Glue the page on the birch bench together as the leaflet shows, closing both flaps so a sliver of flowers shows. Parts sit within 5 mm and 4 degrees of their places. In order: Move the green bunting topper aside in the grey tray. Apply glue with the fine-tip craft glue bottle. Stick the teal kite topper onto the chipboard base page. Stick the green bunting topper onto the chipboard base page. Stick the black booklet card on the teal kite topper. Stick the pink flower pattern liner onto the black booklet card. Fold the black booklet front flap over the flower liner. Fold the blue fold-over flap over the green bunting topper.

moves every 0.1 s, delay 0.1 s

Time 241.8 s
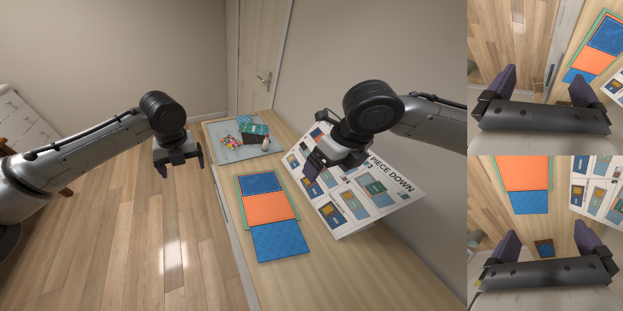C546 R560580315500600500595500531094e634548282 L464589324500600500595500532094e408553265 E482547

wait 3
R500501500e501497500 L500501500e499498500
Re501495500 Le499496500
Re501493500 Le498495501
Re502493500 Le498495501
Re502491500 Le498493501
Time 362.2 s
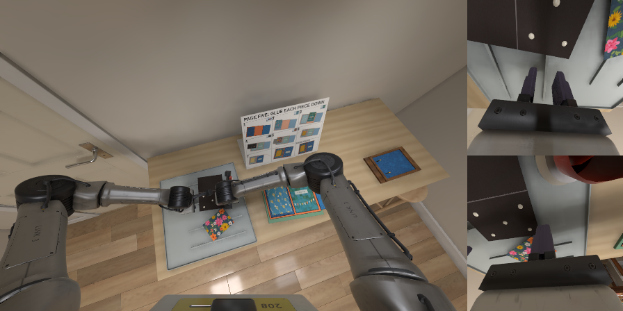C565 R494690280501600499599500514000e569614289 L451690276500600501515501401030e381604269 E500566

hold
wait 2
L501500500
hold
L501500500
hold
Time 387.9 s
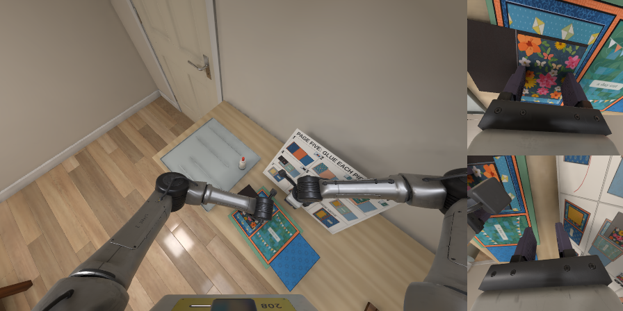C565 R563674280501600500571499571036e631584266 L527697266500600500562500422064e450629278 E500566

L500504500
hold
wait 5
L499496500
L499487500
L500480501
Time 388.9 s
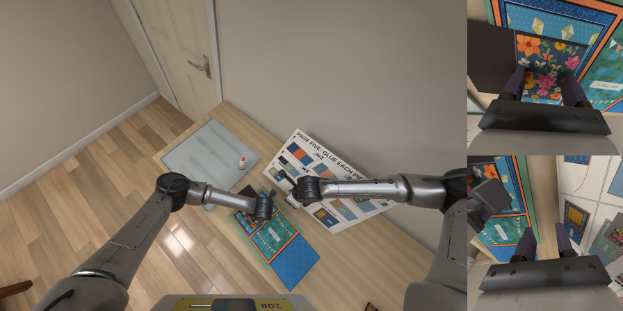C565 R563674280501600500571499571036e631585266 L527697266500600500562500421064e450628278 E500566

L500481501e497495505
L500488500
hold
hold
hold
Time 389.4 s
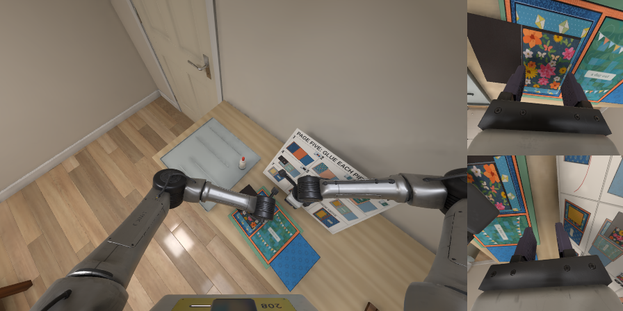C565 R563674280501600500571499571036e631584266 L527689267500600500562500422064e449626280 E500566

hold
R495499500499496499486 L494497501
R489498501497492498500 L485493502
R478498503495486497500 L469487506500499500500
R469498503493481497500 L456483507500498500500
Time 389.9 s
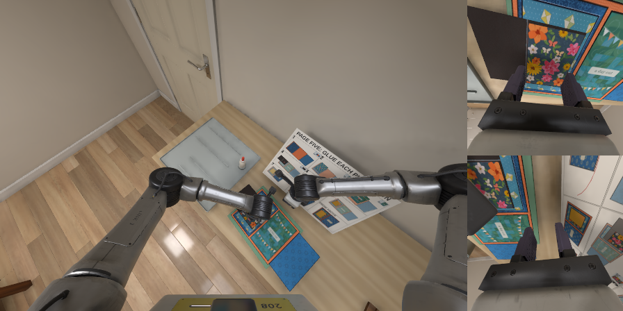C565 R561673280503600497565500576031e628584268 L523687267500600500562500422064e446625281 E500566

R462498503491476497500e458499538 L447481508500498500500e446486505
R460499504490474497500e451498539 L443481508500498500500e442485501
R460502504490474497500 L442483509500498500500
R460504503489474497500 L442486509500498500500
R459507503488473498500 L442489508500498501500
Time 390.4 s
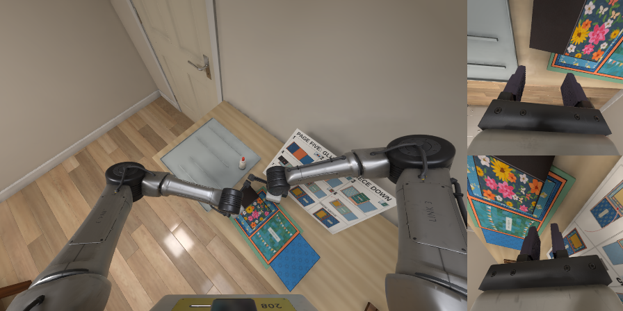C565 R541674282513598485527511596022e607585286 L496678272501600501565500424064e419618283 E500566

R458510503487473499500 L441491508500498501500
R458512503486474501500 L441493509499498500500
R458514503486475501500 L441495509499497500500
R458517504486475502500 L441498509
R458520504485475503500 L441501508500498500500
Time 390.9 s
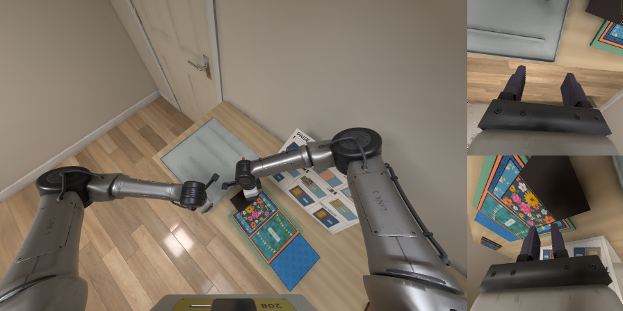C565 R519680283524592470481535592022e580592296 L465674276501600500568500427064e389606275 E500566

R461522503485476503500e448523497 L444504508500498500500
R464522503486478503500e449521494 L448504508500498500500
R473516503490484503500e462518493 L461504506
R483511502493490502500 L475503504500499501500
R494505501497495501500 L490502502
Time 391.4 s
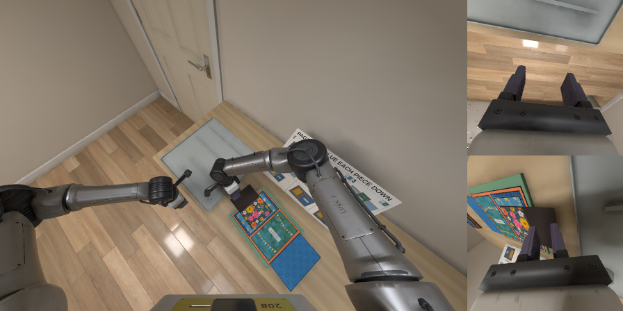C565 R501689285532585459449552569022e555603294 L439675280501600500570500429064e369595260 E500566

R499502500
hold
hold
R500505499
R501511499
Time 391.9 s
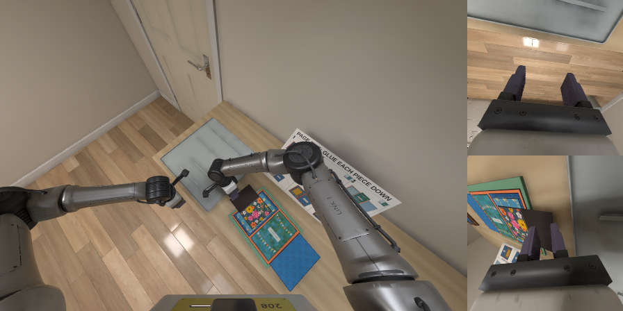C565 R500690285533585459447553566022e552605293 L438676280500600500570500429064e367594258 E500566

R502516497
R503517497
R503512495
R504505495
R503501496
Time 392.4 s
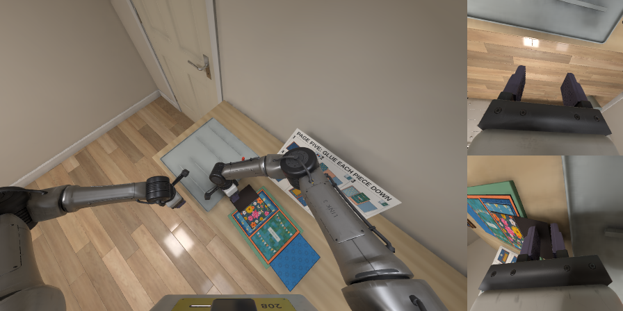C565 R501697283533585458447553566022e551610291 L438676280500600500570500429064e368594258 E500566

R503500498
hold
hold
hold
hold
R500498499
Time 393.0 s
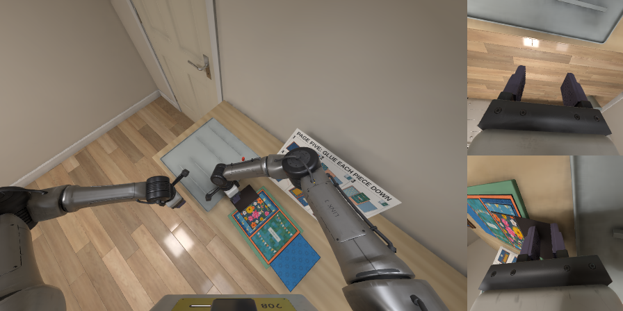C565 R502697282533585459447553567022e552610291 L438676280500600500570500429064e368594258 E500566

R500496499501500501500
R500494499
R501491499502500502500
R502487498504500503500
R504484497506500505500e515482509
